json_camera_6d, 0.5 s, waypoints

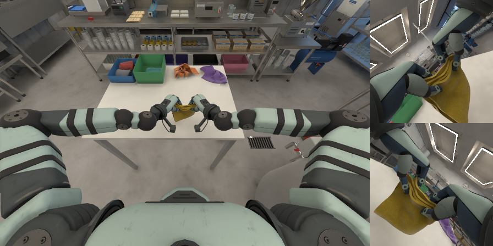R 32 -83 588, -36 7 93, -32 -94 -6, 8, tips 14 25 106, 19 46 107, 4 45 107, -11 39 102. L -28 -81 587, 36 7 93, -34 94 6, 8, tips 13 -24 106, 18 -46 106, 3 -45 106, -10 -39 103. Base. Head 0 56. Camera 1407, 0 -56 -83
{"right": {"position": [0.032, -0.083, 0.588], "rotation": [-0.874, 0.321, -0.365, -0.323, -0.945, -0.057], "gripper": 0.008, "thumb": [0.014, 0.025, 0.106], "index": [0.019, 0.046, 0.107], "middle": [0.004, 0.045, 0.107], "ring": [-0.011, 0.039, 0.102]}, "left": {"position": [-0.028, -0.081, 0.587], "rotation": [0.868, 0.335, -0.366, -0.337, 0.939, 0.061], "gripper": 0.008, "thumb": [0.013, -0.024, 0.106], "index": [0.018, -0.046, 0.106], "middle": [0.003, -0.045, 0.106], "ring": [-0.010, -0.039, 0.103]}, "base": [0.000, 0.000, 0.000], "head": [0.000, 0.977]}

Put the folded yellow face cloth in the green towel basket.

{"right": {"position": [0.002, -0.276, 0.620], "rotation": [-0.873, 0.320, -0.367, -0.328, -0.944, -0.042], "gripper": 0.000, "thumb": [0.014, 0.043, 0.100], "index": [0.017, 0.034, 0.103], "middle": [0.004, 0.039, 0.104], "ring": [-0.010, 0.038, 0.101]}, "left": {"position": [-0.057, -0.273, 0.621], "rotation": [0.866, 0.334, -0.371, -0.342, 0.939, 0.047], "gripper": 0.000, "thumb": [0.014, -0.042, 0.101], "index": [0.017, -0.033, 0.102], "middle": [0.004, -0.039, 0.103], "ring": [-0.010, -0.038, 0.102]}, "base": [0.000, 0.000, 0.000], "head": [0.000, 0.978]}
